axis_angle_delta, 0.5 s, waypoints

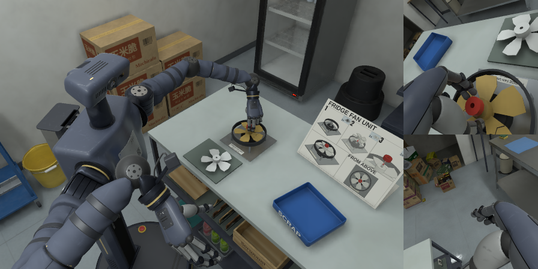R 469 -303 1320, 67 35 -66, 33 -93 -16, 96, tips 15 -12 123, 21 106 124, 4 106 125, -13 107 122, -28 104 102. L 481 521 908, 0 0 -100, -27 96 0, 39, tips 15 -19 124, 23 -74 126, 7 -74 125, -10 -40 66, -21 -39 59. Base. Camera 551 -647 1961, -19 70 -69, 97 23 -4

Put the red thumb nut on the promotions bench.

right position: 0.0 -0.1 0.0
left position: -0.1 -0.1 -0.1; rotation: 0.01 0.01 -1.00 41.7; gripper: 4.0; thumb: 0.0 0.0 0.0; index: 0.0 0.0 0.0; middle: 0.0 0.1 0.0; ring: 0.0 0.0 0.0; little: 0.0 0.0 0.0
base: 0.0 0.0 0.0
